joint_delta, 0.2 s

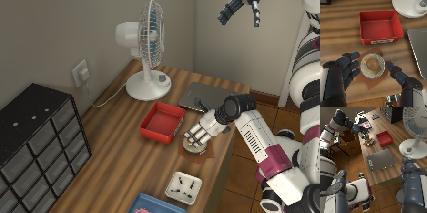R joints 153 54 79 113 -34 -56 74, 483 -65 294, 8 78 -62, 96 -23 -16, 126, tips 0 -75 145, 23 74 147, 0 74 147, -23 74 147. L joints -32 81 -108 138 85 78 -60, 492 380 93, 57 -12 -81, -19 -98 1, 67, tips 0 42 145, 23 -41 146, 0 -43 147, -23 -40 146. Torso joints 118. Camera 264 1080 904, 34 -65 -68, -91 -42 -5

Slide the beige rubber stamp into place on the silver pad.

L500500500500500500500505t500504500i500497500m500498500r500496500
